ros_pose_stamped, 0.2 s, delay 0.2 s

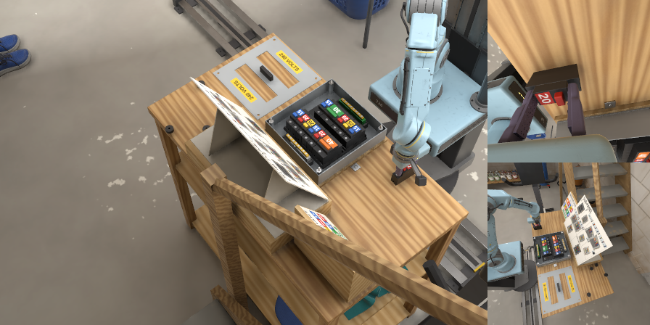R 409 256 56, 0 0 -100, 100 -6 0, 43. Base. Camera 1255 812 1613, -27 -47 -84, -81 59 -6
pose: {position: {x: 0.4088, y: 0.2556, z: 0.0557}, orientation: {x: 0.728, y: 0.685, z: 0.002, w: 0.001}}
gripper: {position: 0.0435}
base: {forward: 0.0000, left: 0.0000, turn_left: 0.000}

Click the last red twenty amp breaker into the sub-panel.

pose: {position: {x: 0.4090, y: 0.2534, z: 0.0617}, orientation: {x: 0.728, y: 0.686, z: 0.002, w: 0.001}}
gripper: {position: 0.0338}
base: {forward: 0.0000, left: 0.0001, turn_left: 0.000}
